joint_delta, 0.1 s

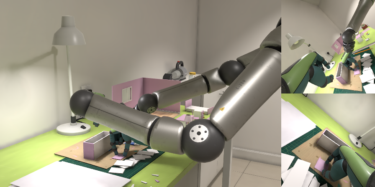R joints 59 -12 -82 34 32 -45 55, 668 125 22, 0 5 -100, 99 16 1, 12, tips 15 24 125, 16 58 126, 6 44 69, -10 40 61, -21 39 55. L joints 27 38 -9 75 103 -63 -75, 625 290 198, 38 -45 -81, -39 71 -58, 11, tips 15 -29 124, 15 -65 125, 6 -44 74, -10 -40 66, -21 -39 60. Camera -103 1117 506, 55 -81 -20, -83 -56 0

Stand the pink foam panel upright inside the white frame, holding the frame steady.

R498498500495501502498488t501508499i501493498m500500498r500501499l500501499 L500500500499500500500499i499499500m500500500r500500500l500500500
